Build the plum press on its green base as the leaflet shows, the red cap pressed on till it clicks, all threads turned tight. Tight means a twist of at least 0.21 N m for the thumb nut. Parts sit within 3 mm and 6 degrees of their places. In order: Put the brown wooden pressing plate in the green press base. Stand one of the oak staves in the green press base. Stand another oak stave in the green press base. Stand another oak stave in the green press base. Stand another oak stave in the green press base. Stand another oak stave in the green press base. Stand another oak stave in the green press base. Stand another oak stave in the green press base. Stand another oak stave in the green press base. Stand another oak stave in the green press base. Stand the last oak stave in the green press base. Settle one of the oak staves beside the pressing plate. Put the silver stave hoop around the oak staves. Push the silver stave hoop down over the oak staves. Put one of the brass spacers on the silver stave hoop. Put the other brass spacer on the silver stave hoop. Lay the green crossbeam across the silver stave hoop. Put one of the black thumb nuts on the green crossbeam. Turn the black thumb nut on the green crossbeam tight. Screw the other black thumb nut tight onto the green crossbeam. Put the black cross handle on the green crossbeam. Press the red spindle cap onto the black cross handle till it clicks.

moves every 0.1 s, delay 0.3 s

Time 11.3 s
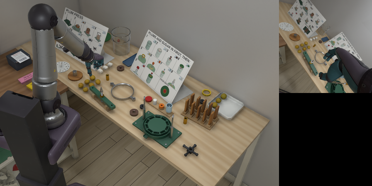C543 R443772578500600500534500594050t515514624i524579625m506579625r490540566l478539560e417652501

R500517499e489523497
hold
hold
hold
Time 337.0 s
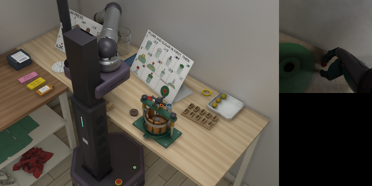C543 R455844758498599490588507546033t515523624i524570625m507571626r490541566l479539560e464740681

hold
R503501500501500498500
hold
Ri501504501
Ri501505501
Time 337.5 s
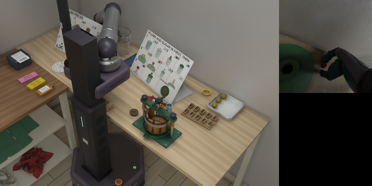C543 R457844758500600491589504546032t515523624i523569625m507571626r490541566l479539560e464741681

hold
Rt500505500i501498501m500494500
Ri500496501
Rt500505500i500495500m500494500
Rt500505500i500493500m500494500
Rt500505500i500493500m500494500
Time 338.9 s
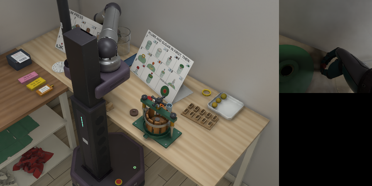C543 R457844758501600491589503546015t515530624i524559626m506560625r490541565l479539559e464741681

R500497497
R499494498r500500497l500500498
R499488499l500500498
R498482501t503516495i499491497m501492497r500501497l500500498
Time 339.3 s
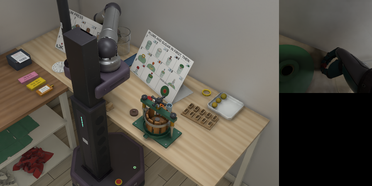C543 R457844758501600491589503546013t515532624i523559626m505560625r490540561l479539556e464741681

R498475501l500501498
R497473501l500501498e504487498
R498478500r499501499e504491499
Re502495499
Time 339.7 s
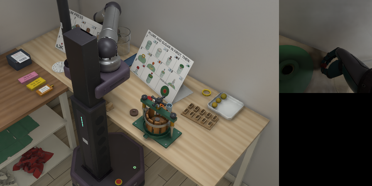C543 R456841758501600491589503546013t515532624i524559626m506560626r490541558l479540553e464737681

hold
Rm499491496r500501499l500501499
hold
hold
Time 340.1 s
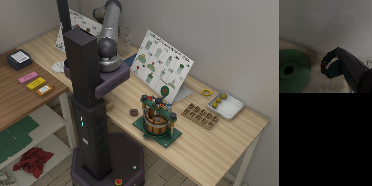C543 R456835759501600491589504546014t515531624i524559626m507560626r490542557l479541551e465734680

R500490500
R499480500
R499467500
R500457499
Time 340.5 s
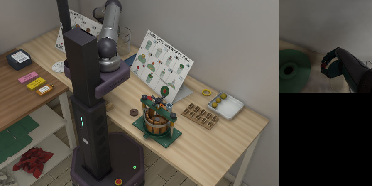C543 R456835759501600491589504546013t515531624i524559626m506560626r490543556l478542551e465734680

R500448498
R500442498e507468491
R500438498
R501437498
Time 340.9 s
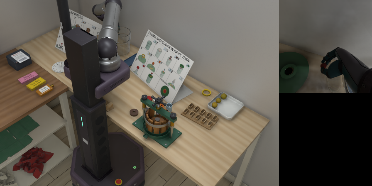C543 R456825759501600491589503546013t515531624i524559626m506560626r490543556l478542551e466726679

R502442496499501500500
R504451490500503500500
R514465474500509500500e513471486
R524477457500516500500e520467481
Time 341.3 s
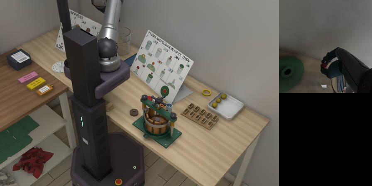C543 R456806759501600491589503546013t515531624i524559626m506560626r490543556l478542551e468715675

R532486444500521500500e524465477
R535489438500523499500t502519494i498490496m500490496e524465474
R536491435500524499500t502521493i497488496m500489495
R537491434499524499500t502523491i497487495m500488494
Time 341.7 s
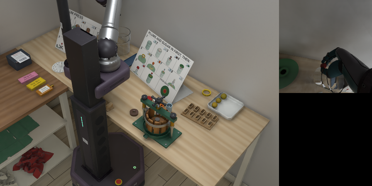C543 R460795751500600491593503536013t515531624i524559626m506560626r490543556l478542551e473705669

R537492434499524499500i497488495
R537492434499524499500t503523492e519471470
R537492434499525499500m499489495e519473469
R537492434499525499500e518474467
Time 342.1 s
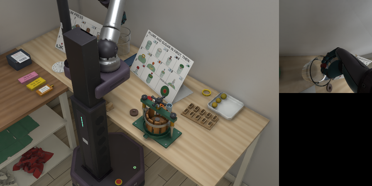C543 R471793732498600492599503512013t515532624i524559626m507560626r490543556l478542551e480694660

R537492434499525499500e515475466
R536492434499524499500e512475465
R535492433499524500500e510476463
R534492433499524500500e508477462
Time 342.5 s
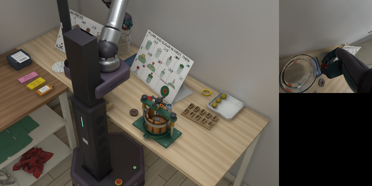C543 R483790712497600493599502486013t514531624i523558625m507560625r490543556l478542551e485685650

R533492432499525500500e506478462
R531492432499525499500e503479462
R529492431499525499500e500479461
R528492430499524499500e497480461
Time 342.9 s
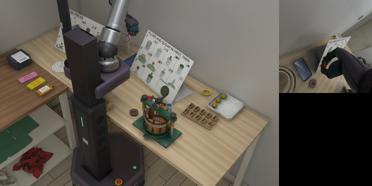C543 R493788694496600493593501464013t514531624i523558625m507560625r490543556l478542551e488679641

R527492429499524499500e494481460
R525492429499524500500e492482461
R523492429499524500500t504524492i498489496e489484462
R522492429499524500500
